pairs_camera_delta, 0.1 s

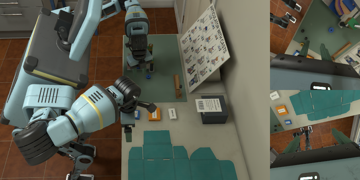R -23 131 1088, 1 63 78, 2 78 -63, 110. L 23 -85 1464, 2 62 79, 91 -33 24, 37. Base. Camera 1206, -1 -63 -78

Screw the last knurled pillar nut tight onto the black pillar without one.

R: position x=+0 y=+0 z=+0 rotation rx=+0.1 ry=+0.0 rz=+0.0 | L: position x=-15 y=+55 z=-16 rotation rx=-0.7 ry=-11.5 rz=-13.8 | base forward=+0 left=+0 turn_left=+0.0
